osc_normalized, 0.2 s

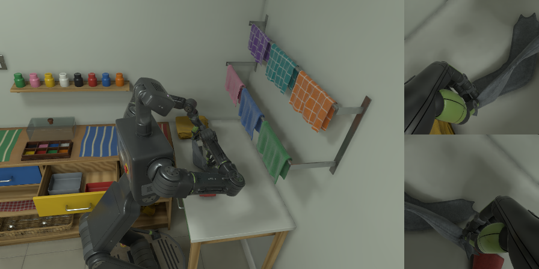R 403 77 276, -28 12 -95, 94 -16 -30, 0, tips 14 45 124, 21 51 126, 3 48 126, -13 47 122, -28 49 110. L 418 293 279, -32 1 -95, -91 28 31, 0, tips 15 -44 121, 21 -57 125, 4 -55 123, -13 -52 122, -28 -54 109. Base. Camera -252 -944 1383, 40 69 -60, 90 -43 10

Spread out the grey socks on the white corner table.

[-0.110, 0.011, -0.002, 0.045, 0.071, 0.018, 1.00, 0.000, 0.000, 0.000, 0.000, 0.000, 0.000, 0.000, 0.000, 0.000, 0.000, 0.000, 0.000, 0.000, 0.000, 0.000, -0.182, 0.014, 0.002, -0.012, 0.091, -0.034, 1.00, 0.000, 0.000, 0.000, 0.000, 0.000, 0.000, 0.000, 0.000, 0.000, 0.000, 0.000, 0.000, 0.000, 0.000, 0.000, 0.000, 0.000, 0.000]
